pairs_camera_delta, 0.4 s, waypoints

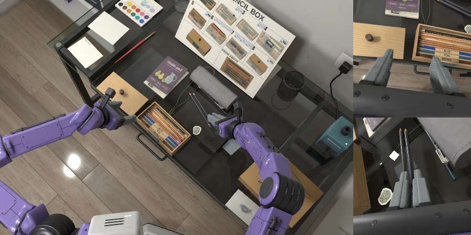R 136 1 1390, -54 -30 78, 83 -31 46, 10. L -181 -20 1280, 46 -13 88, 70 66 -27, 63. Base. Camera 2058, 1 -38 -93

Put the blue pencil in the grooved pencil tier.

R: position x=+10 y=-3 z=+3 rotation rx=+2.3 ry=+3.7 rz=-1.2 grip=+1 | L: position x=+0 y=+0 z=+0 rotation rx=+0.0 ry=-0.2 rz=-0.4 | base forward=+0 left=+0 turn_left=+0.0
